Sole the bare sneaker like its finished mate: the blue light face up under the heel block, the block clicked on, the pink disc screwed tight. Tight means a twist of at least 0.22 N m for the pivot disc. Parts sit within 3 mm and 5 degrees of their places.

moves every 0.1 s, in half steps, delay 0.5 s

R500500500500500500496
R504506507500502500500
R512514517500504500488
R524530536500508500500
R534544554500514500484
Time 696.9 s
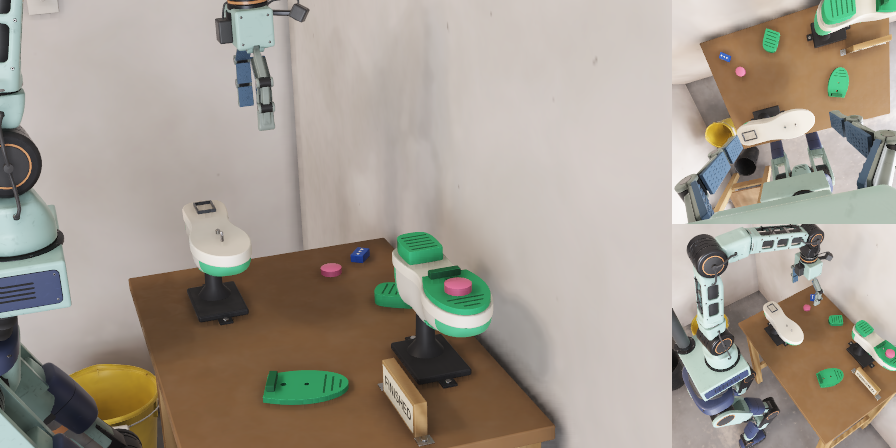C522 R462625688501600500528500404138e378541669

R542554564500516500500
R545560569500518500483
R545562569499518498500
R543562568499518498483
R543562568501518497500
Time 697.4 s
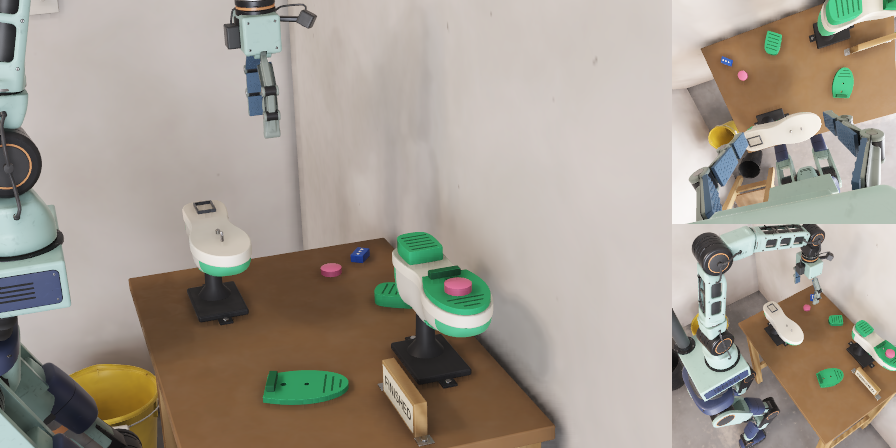C522 R466630694500600500523500403122e381542671

R545562568501518497483
R543564568502518499500
R543566568502518499484
R544568566501518497500
R542568564499516498484
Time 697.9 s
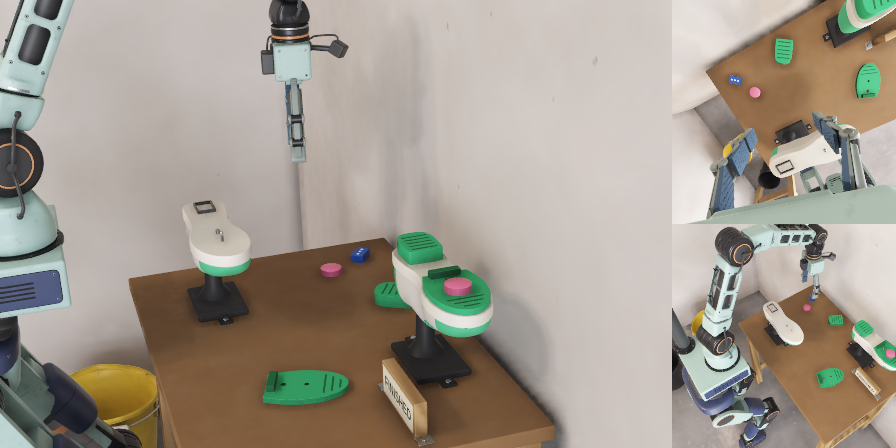C522 R478646712500600499507499400091e398548682

R539570563499518498500
R539572561501518497494
R537574557501518497500
R539576555502518499500
R535580550502518499500
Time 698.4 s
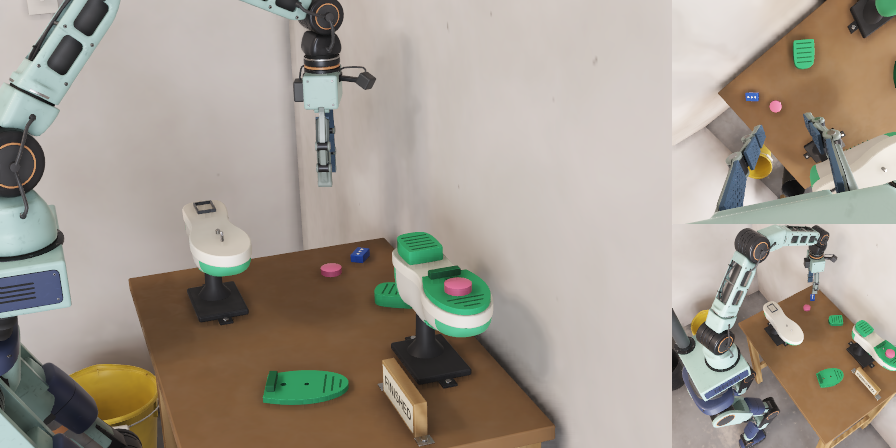C522 R491666733500600499488499401063e417565699

R528582541501516497500
R517572528501512497500
R508552512501510497500
R505528503
R502510499
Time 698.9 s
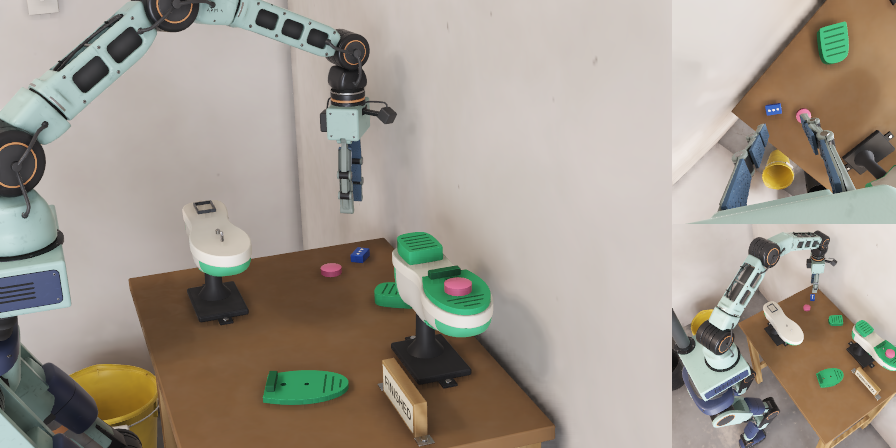C522 R501685747499600499473499404057e427582708

hold
hold
R500502500
R497512499500502500500
R494524496
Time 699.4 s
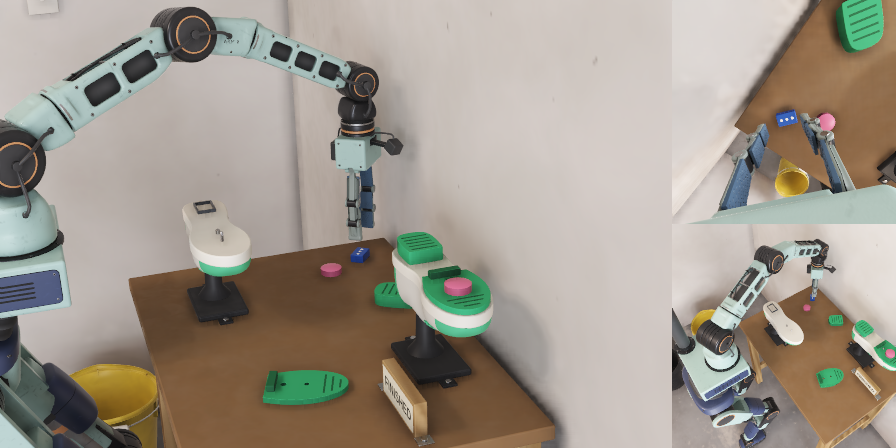C522 R504699752500600500464500407057e432596713

R494530496
R495530497
R497524499
R497520499
R500518500
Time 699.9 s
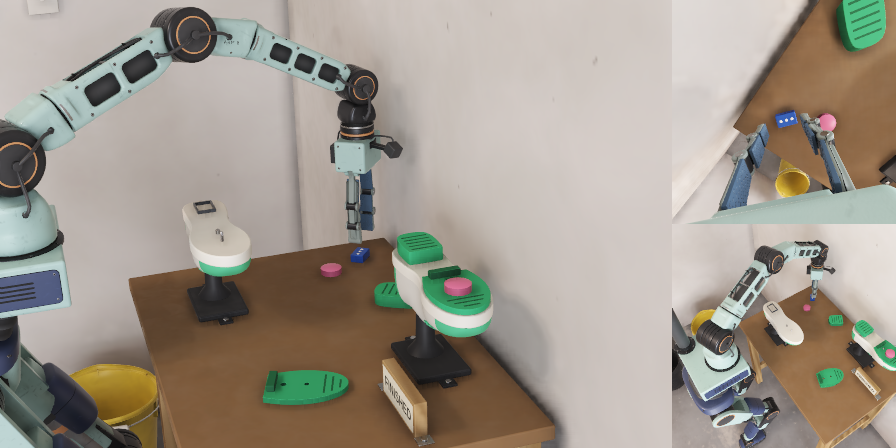C522 R503702751500600500463500407057e432596714

R500516500
hold
R500502500
R500500500500500500477
hold
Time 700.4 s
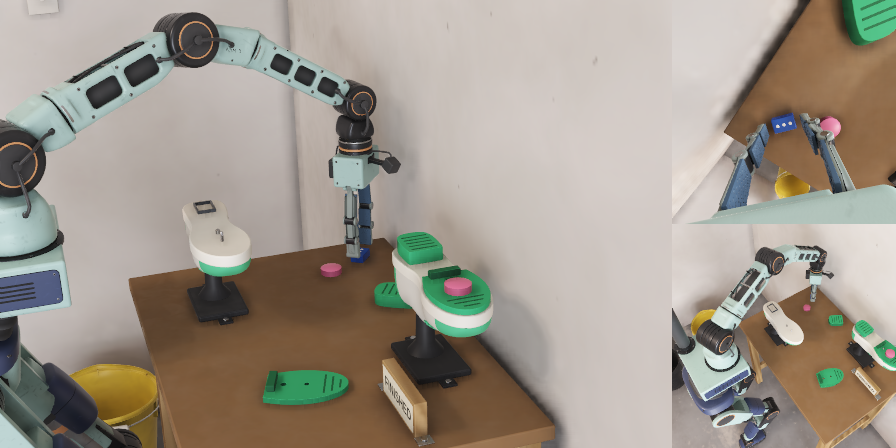C522 R502708751500600500463500407057e433598714

hold
hold
hold
hold
R500500500500500500493
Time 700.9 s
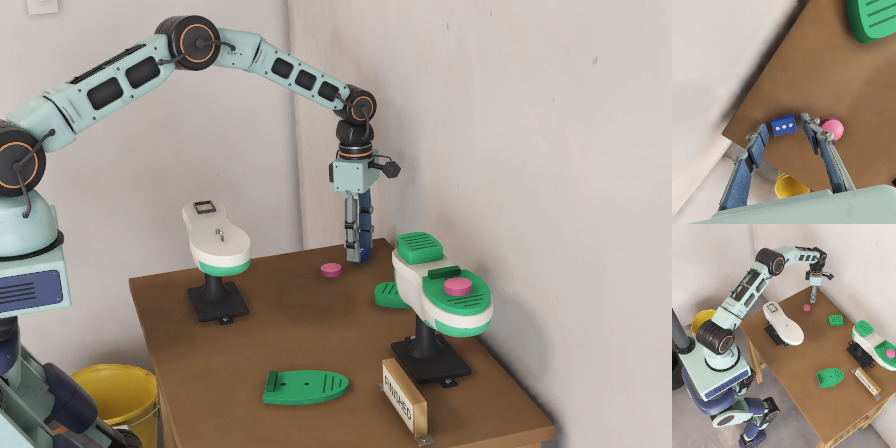C522 R502710751500600500463500407050e433600714

R500500500500500500504
hold
hold
hold
hold
R497484499
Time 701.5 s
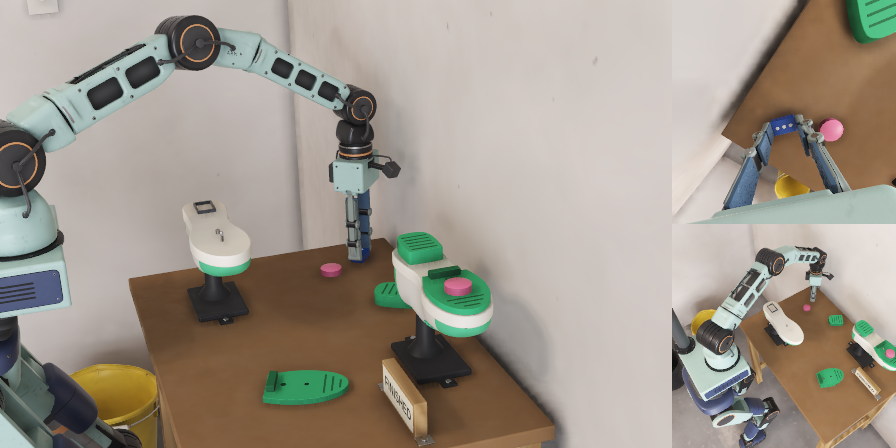C522 R502710751500600500463500407039e433600714

R488466495500498500500
R467448483500488500500
R445440473500476500500
R433434467501470502500
R428434464499468503500
R425436463499468503500
R423438464499468503500
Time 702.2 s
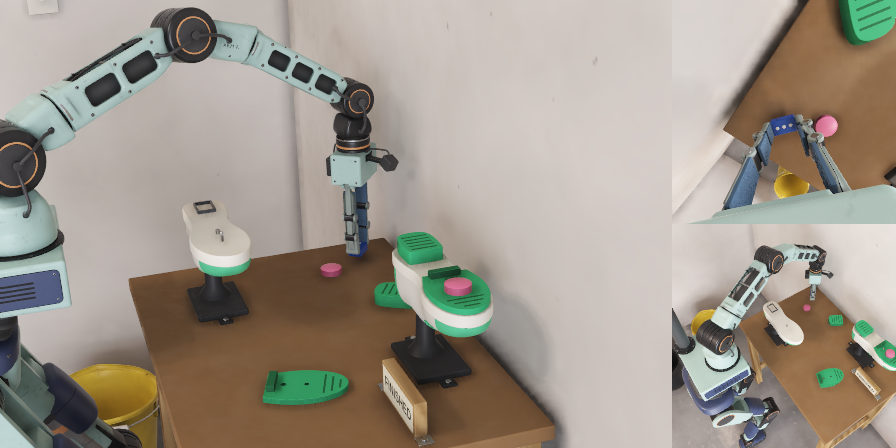C522 R499703749500600500467500406039e430592713

R425438463499468503500
R425438463499466503500
R423440462499466503500
R423442464499470503500
R423442462499476503500
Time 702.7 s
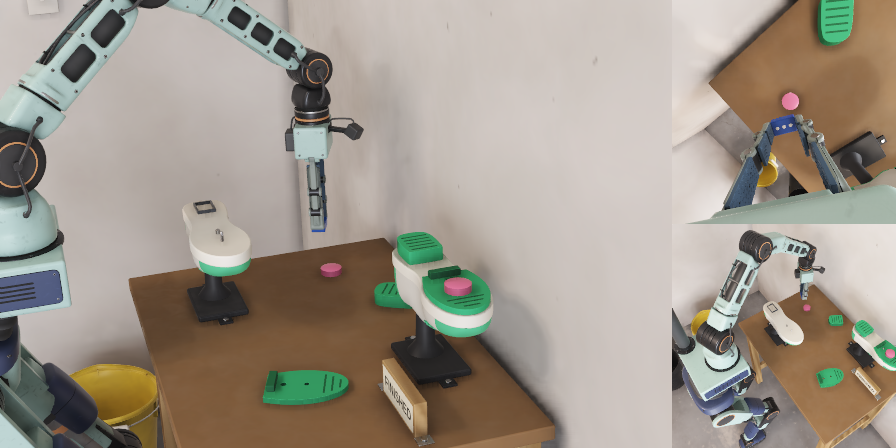C522 R480686740501600501496501400039e416566703

R420442461499484503500
R420446461499492503500
R418448461
R421458462
R426472465
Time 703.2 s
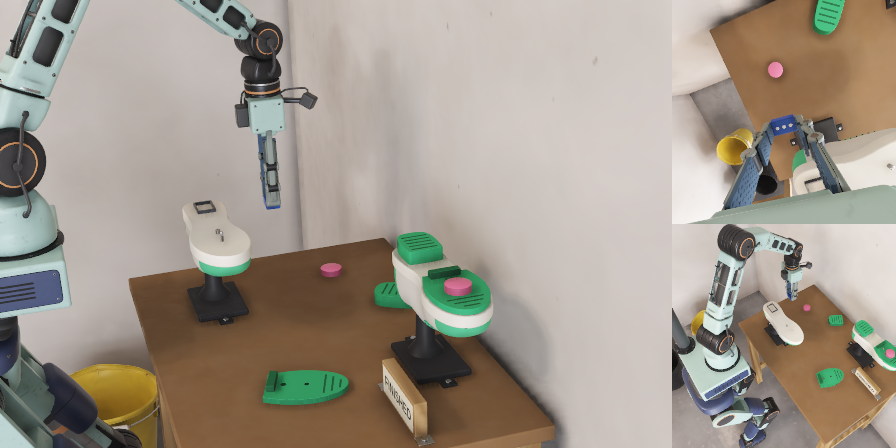C522 R459669730501600501524501403039e397550689

R450496474
R475516489
R493516498
R498506501
hold
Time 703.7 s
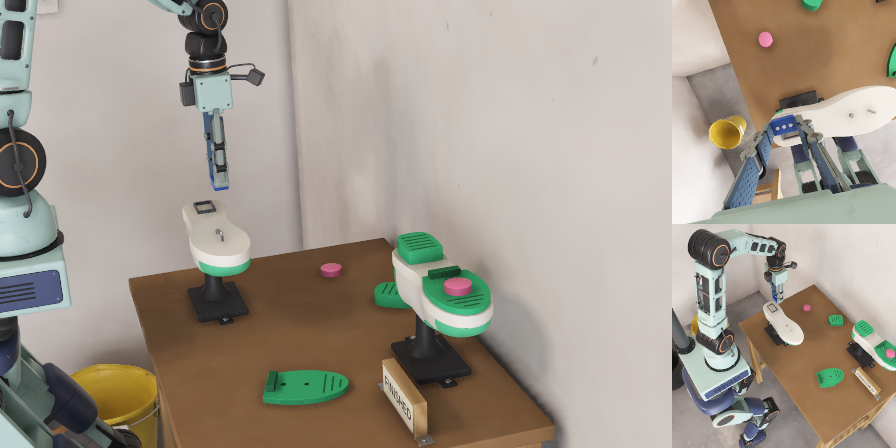C522 R437657719501600501528500404039e377541674

hold
R504508499493498504500
R506518498489498510500
R507524502487500511500
R503522503490500507500
